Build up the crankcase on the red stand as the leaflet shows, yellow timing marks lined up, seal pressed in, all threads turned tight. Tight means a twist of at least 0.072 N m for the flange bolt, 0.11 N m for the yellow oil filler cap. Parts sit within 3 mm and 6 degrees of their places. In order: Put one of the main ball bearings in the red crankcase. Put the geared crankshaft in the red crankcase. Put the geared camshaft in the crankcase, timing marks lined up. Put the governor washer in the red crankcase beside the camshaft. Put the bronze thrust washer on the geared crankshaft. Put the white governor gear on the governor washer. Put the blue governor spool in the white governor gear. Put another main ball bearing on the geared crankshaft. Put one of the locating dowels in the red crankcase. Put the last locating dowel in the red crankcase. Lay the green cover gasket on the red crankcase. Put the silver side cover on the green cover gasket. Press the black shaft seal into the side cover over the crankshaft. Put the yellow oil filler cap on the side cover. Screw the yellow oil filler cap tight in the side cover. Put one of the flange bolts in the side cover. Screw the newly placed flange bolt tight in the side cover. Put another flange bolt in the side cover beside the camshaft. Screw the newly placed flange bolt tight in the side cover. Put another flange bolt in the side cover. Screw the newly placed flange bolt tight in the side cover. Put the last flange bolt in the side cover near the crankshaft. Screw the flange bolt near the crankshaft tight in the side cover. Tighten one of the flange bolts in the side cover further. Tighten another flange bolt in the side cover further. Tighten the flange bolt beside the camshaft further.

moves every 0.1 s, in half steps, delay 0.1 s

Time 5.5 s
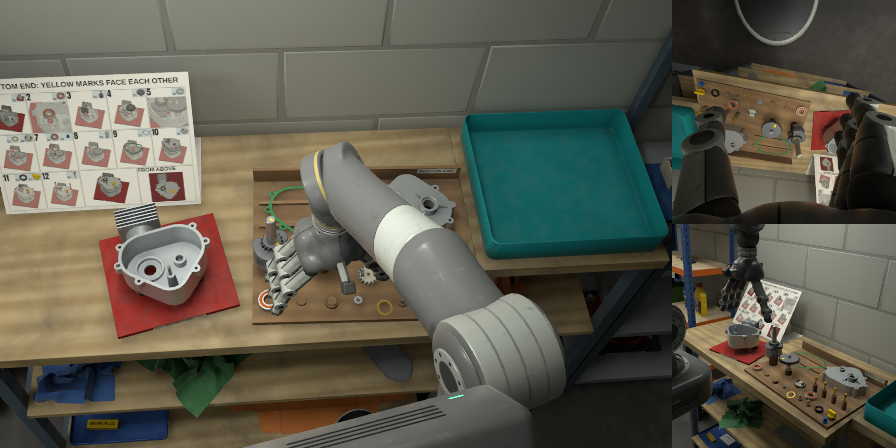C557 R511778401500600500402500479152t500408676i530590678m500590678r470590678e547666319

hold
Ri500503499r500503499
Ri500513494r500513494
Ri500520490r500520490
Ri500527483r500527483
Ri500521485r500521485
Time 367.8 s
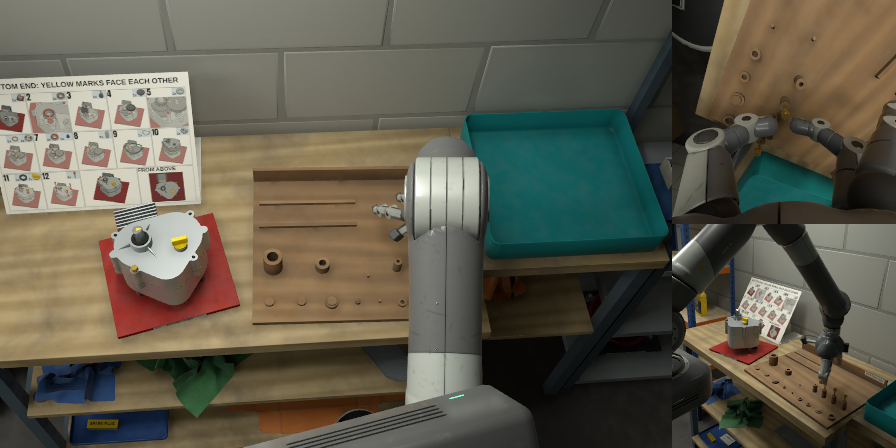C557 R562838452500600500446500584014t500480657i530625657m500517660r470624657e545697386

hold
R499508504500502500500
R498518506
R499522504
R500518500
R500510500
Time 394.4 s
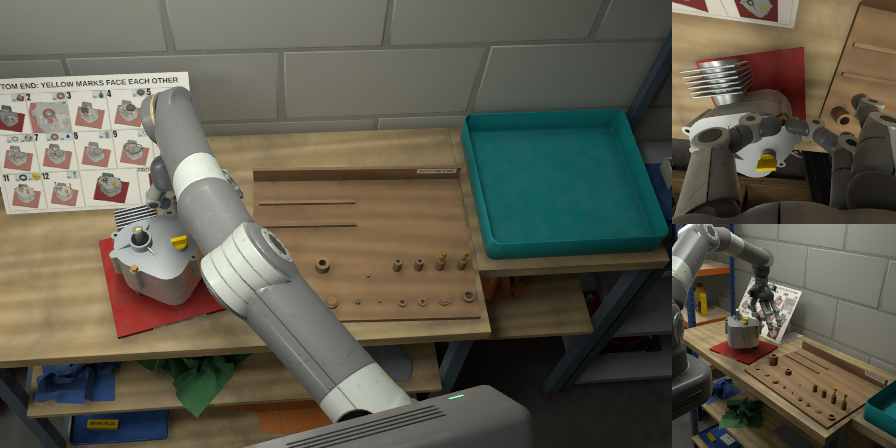C557 R445819461499600500600501495004t500485658i530596676m500512660r470597676e482724373

R499504496499604498500
R499504496500604500500e473520484
R499502498500592500500
R499504498500552500500
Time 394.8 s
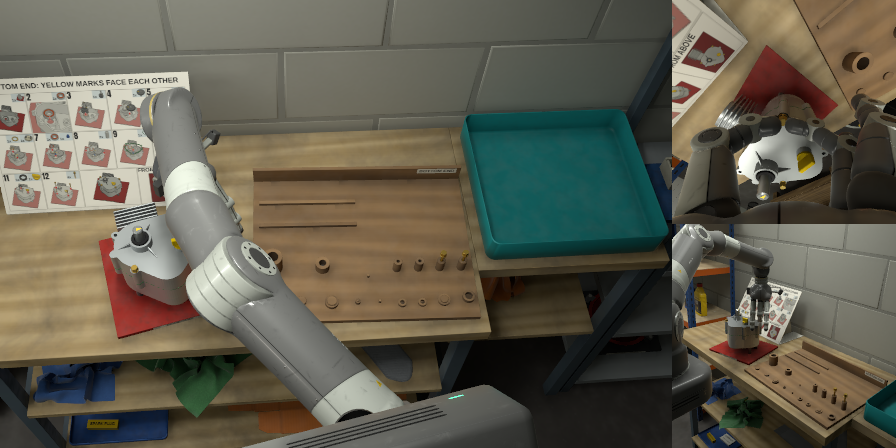C557 R445819461500600500568500427004t500484658i530596676m500511660r470597676e478728370

hold
hold
R499502498498494499500i500499501m500493496r500499500
R499500498498482499500t500502499i500499500m500497499
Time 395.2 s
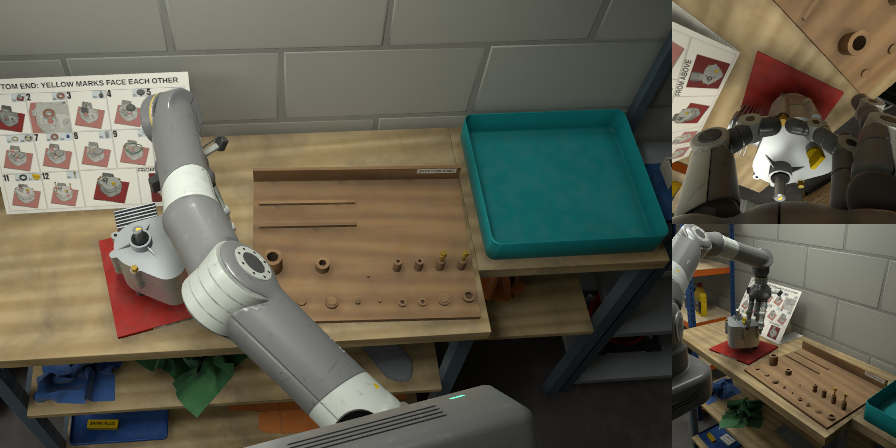C557 R445819461500600500564500423004t500484658i530596676m500511660r470596676e477729370

R499500498500444500500t500499500i500500499m500501500r500501500
R499500498500408500500t500498500i500501500m500502500r500501500
R498500499500394500500t500497500i500501500m500504500
R501500502499392502500i500505498m500504500r500505497
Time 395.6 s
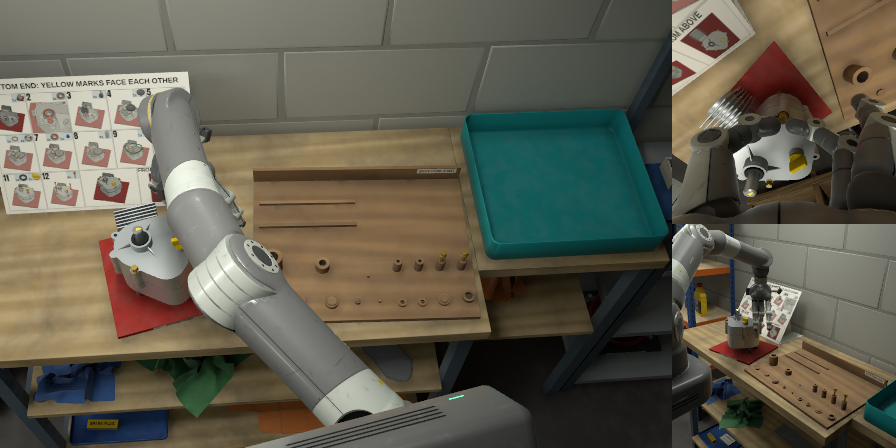C557 R444819460500600499596499473007t500483658i530596676m500513660r470597676e480726372

R501500502499392502500i500513492r500513492
R500498500500394500500i500516491m500502500r500515491
R500498500500394500500i500517489r500516490
R500498500499392502500i500514490r500513490
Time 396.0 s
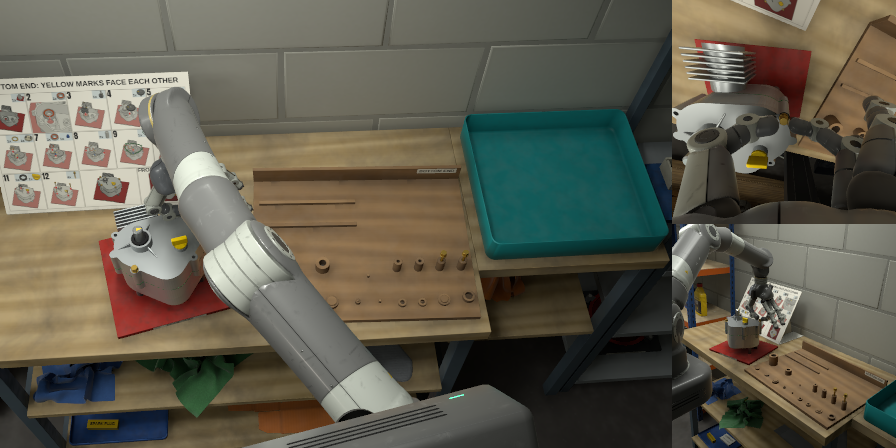C557 R444819460500600499585500553012t500481658i530613666m500516660r470613666e485722375

R502500501499392502500i500510492r500510492
R500500500499394502500i500507494
R498500499500394500500
R500500500500394500500i500503498r500505496e514496510
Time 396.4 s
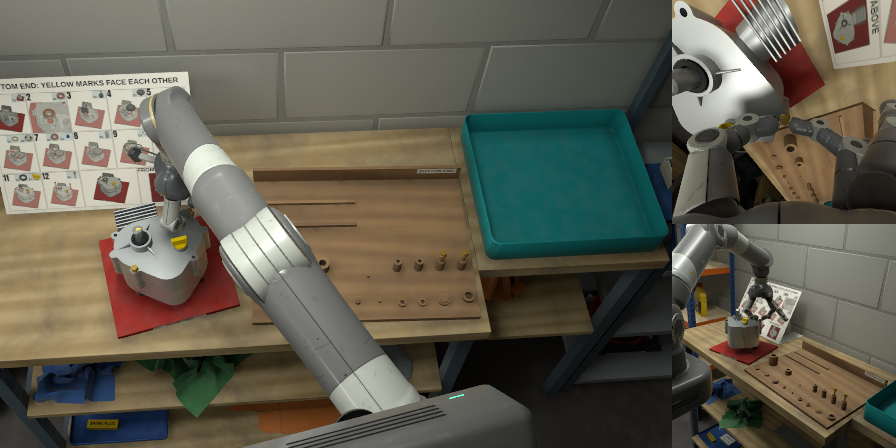C557 R444819460500600500517500599012t500481658i530623658m500517660r470621661e490720379

R500500500500396500500r500505496
R500500500499396502500r500503497
R500500500499398502500
R500500500500398500500r500502498
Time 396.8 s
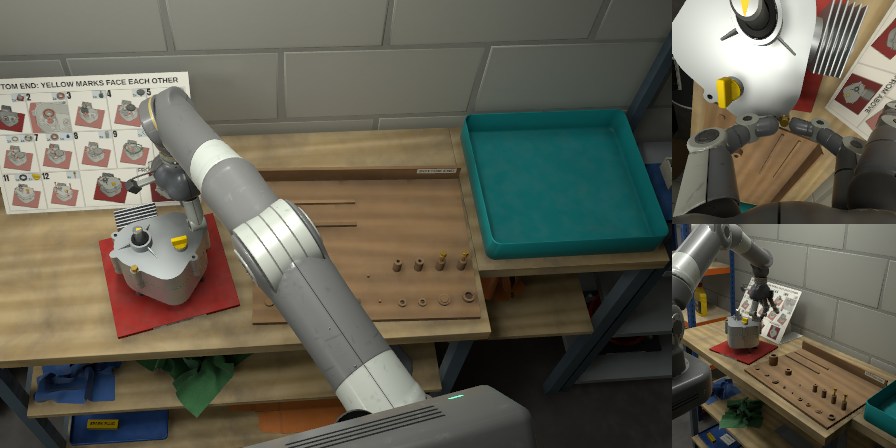C557 R444819461499600499441500580012t500481658i530625657m500517660r470623659e494719381

R500500500500398500500
R500500500500398500500
R500500500500400500500
R502500499500400500500
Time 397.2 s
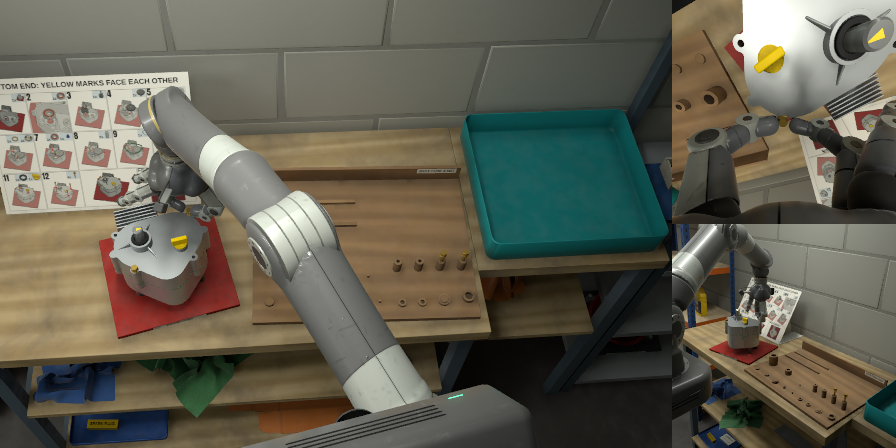C557 R444819460500600499401500514012t500481658i530625657m500517660r470623658e498719384

R501500498500426500500
R500498500500468500500
R500500500
hold
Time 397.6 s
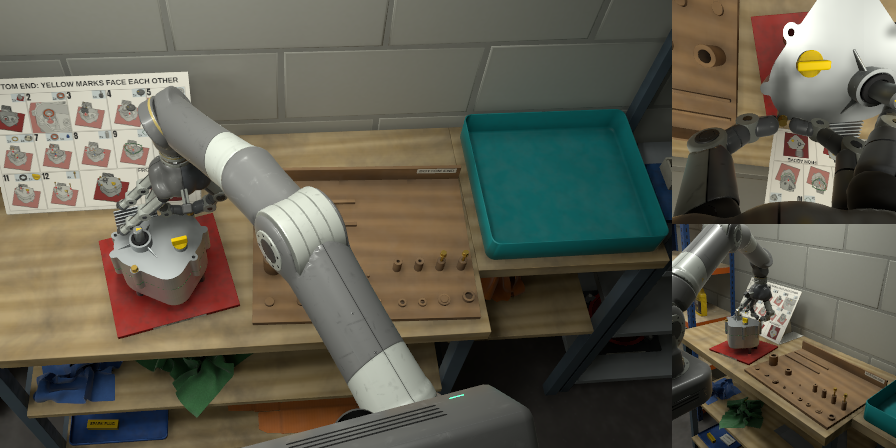C557 R444819460500600499402500480012t500481658i530625657m500517660r470623658e500719386

hold
R502500501500526500500
R500500500500568500500
R500500500500594500500
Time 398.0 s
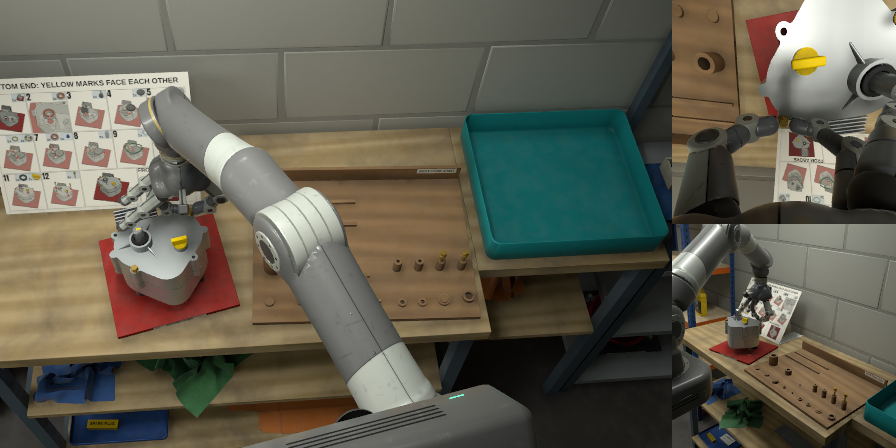C557 R444819460500600499400500505012t500481658i530625657m500517660r470623658e499719385

R500500500500598500500
R502500501500572500500
R500500500500530500500
R500500500500506500500
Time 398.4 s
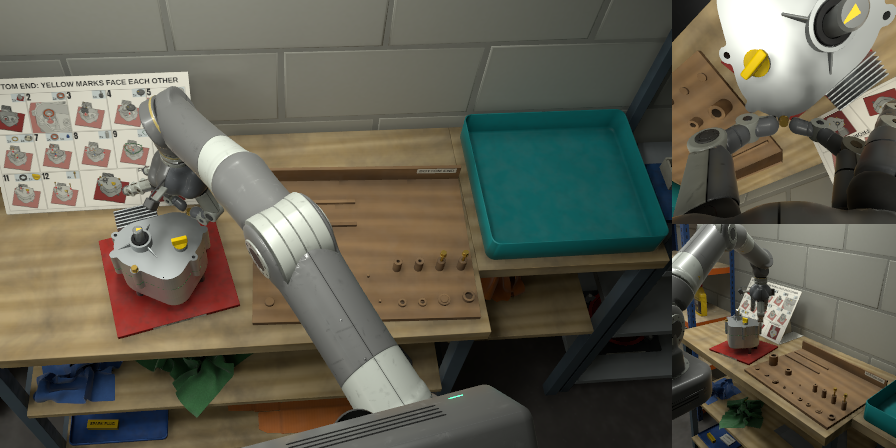C557 R444819460500600499416500554012t500481658i530625657m500517660r470623658e496719383

hold
Rt500501500m500499500r500501499
Rt500505500m500495500
hold
Rt500505500m500495500r500502498
Rt500499499m500499499
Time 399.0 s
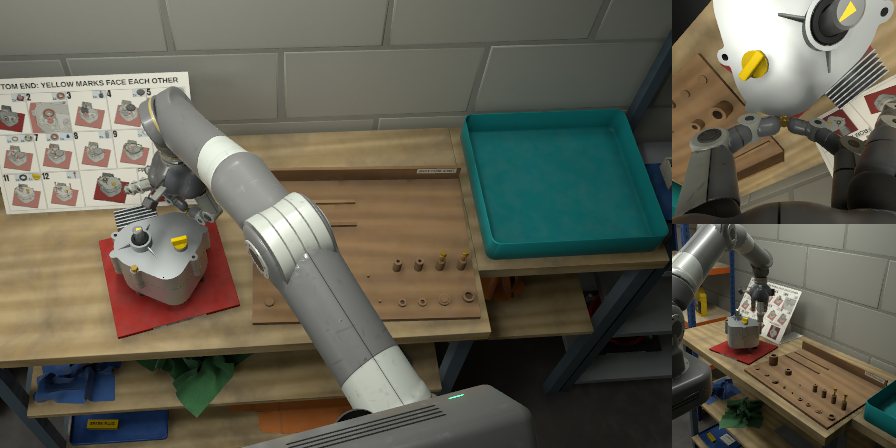C557 R444819460500600499416500554006t500485658i530625657m500513661r470622659e496719383

Rt500501498i500498501m500496497r500501499
Ri500496504m500495497r500499501
R502500501500502500500t500502499i500494505r500497502
R502500501500506500500i500492506r500497502
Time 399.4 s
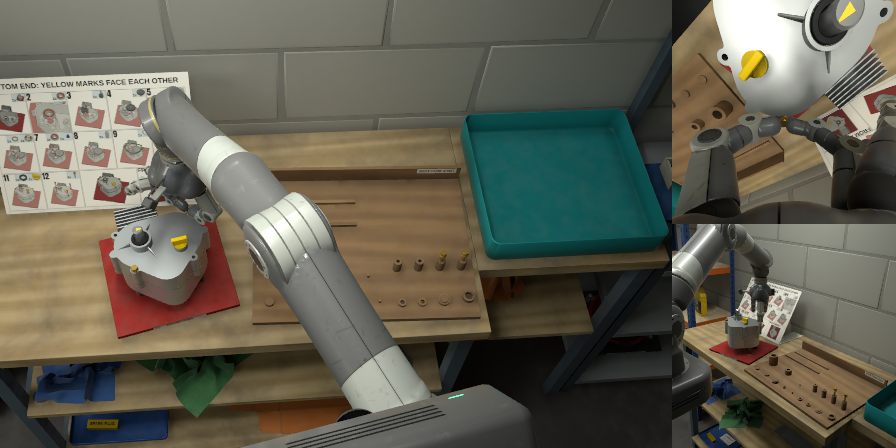C557 R444819461500600499416500554005t500484657i530621660m500513660r470620662e496719383

R502500501500534500500i500493505r500497502
R502500501500576500500i500494505r500494504
R502500501500600500500i500495504r500493505
R502502499500606500500i500496503r500494504
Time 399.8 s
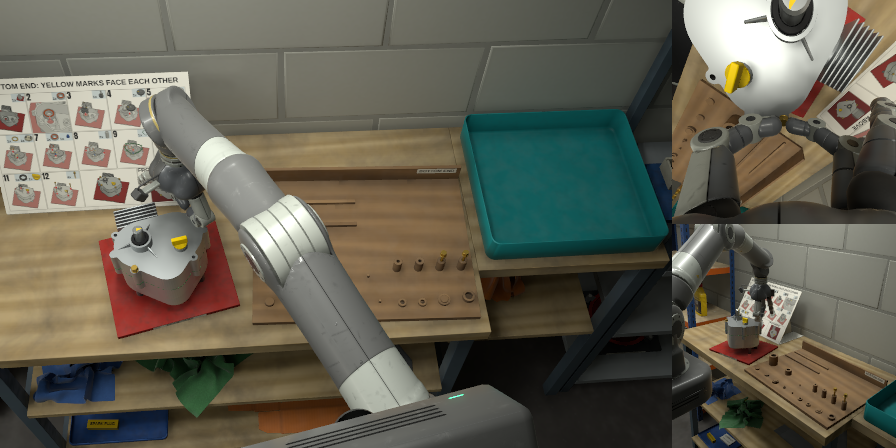C557 R444819461500600500452500588004t500485657i530613667m500512659r470613666e494719381

R502502499500604500500t500502499i500501499r500496503e474506482
R502502499498604499500i500499500m500495498r500496503
R501502498498606499500t500503499i500497501m500494498r500495503
R501502498501606498500t500504498i500494504m500493497r500495503
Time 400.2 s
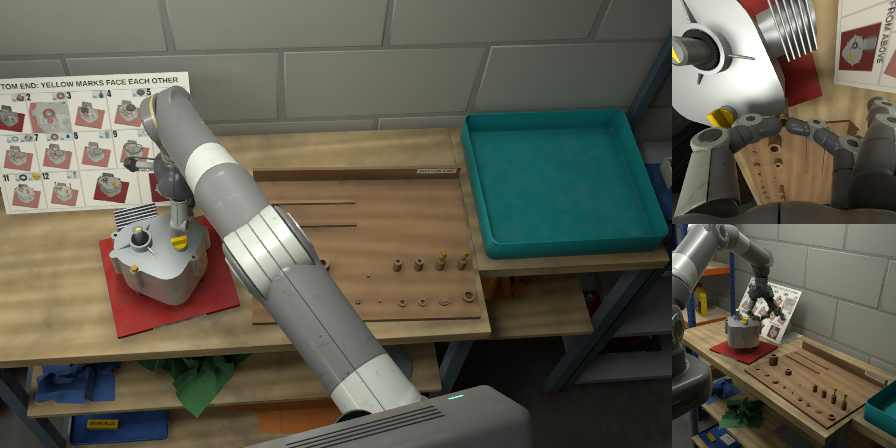C557 R444819461500600499531501595004t500485657i530610668m500512659r470608670e489721378

R501502498501606498500i500492505m500492497r500495503
R501502496500604500500t500505497i500492505m500492496r500493504
R501502496500604500500i500493504r500494503
R501502498500606500500i500495503r500495502
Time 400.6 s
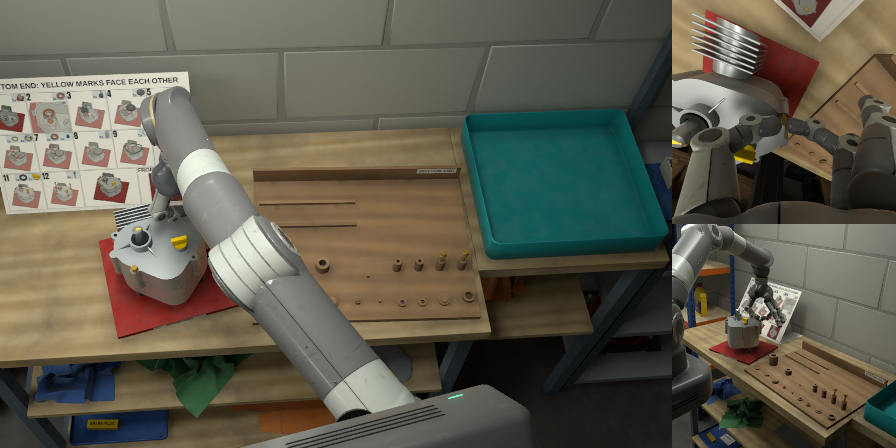C557 R445819461500600499590501543004t500485658i530601673m500512660r470600674e485723375

R499502498501604498500i500496502r500496502
R499502498499604498500r500496502
R499502498500604500500
R499502498500606500500i500498500
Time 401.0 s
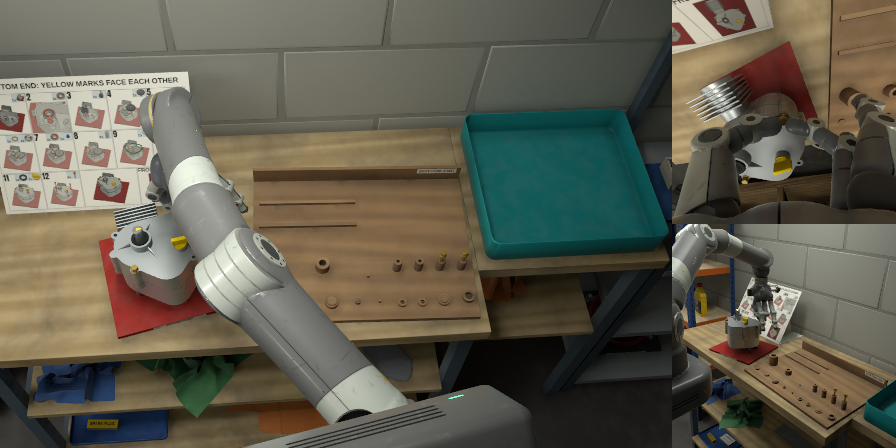C557 R444819461500600500593500464004t500485658i530597675m500512660r470596676e480726372

R499502498500602500500
R499502498500568500500i500498501
R501502498500526500500
hold
